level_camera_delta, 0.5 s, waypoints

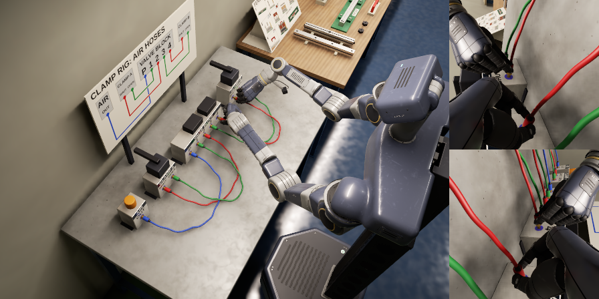R 96 1305 1190, -58 75 32, -48 0 -88, 3, tips 16 34 124, 16 59 126, 6 45 63, -10 43 56, -22 42 51. L 26 1306 1067, -58 75 31, -47 0 -88, 2, tips 15 -35 124, 16 -60 126, 6 -45 63, -10 -43 56, -22 -41 51. Base. Camera 1357, 2 82 57, 100 -2 0

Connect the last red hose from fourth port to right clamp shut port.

R495501502500500500497t501520493i503480492m500500500r500499500l500500500 L496500502500500500498t502482494i503518494m500500500r500500500l501501501 B500500500
